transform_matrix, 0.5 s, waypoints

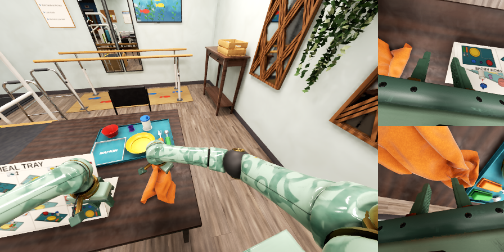R 521 -16 94, 29 -5 -96, 80 57 21, 40. L 400 221 148, 0 1 -100, 24 97 1, 40. Base. Head -18 40. Camera 134 -26 677, 73 -24 -64, -31 -95 0
right matrix: -0.530 0.798 0.289 0.521 0.823 0.565 -0.052 -0.016 -0.205 0.210 -0.956 0.094; gripper: 0.040
left matrix: -0.972 0.235 0.002 0.400 0.235 0.972 0.005 0.221 -0.001 0.006 -1.000 0.148; gripper: 0.040
base: 0.000 0.000 0.000
head: -0.318 0.698

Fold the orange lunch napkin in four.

right matrix: 0.107 0.979 0.173 0.469 0.994 -0.102 -0.040 -0.018 -0.021 0.176 -0.984 0.087
left matrix: -0.625 0.781 0.008 0.407 0.781 0.625 -0.001 0.184 -0.006 0.005 -1.000 0.119
